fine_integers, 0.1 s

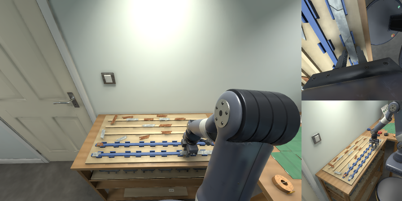R 398 -16 32, -1 0 -100, -99 -13 1, 31. Base. Camera 28 163 674, 80 8 -59, 10 -99 0
39765,-1576,3207,23600,-20705,-97,3064,0,0,0

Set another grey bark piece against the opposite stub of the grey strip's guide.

39818,-1541,3767,23601,-20706,-95,3064,14,-18,2
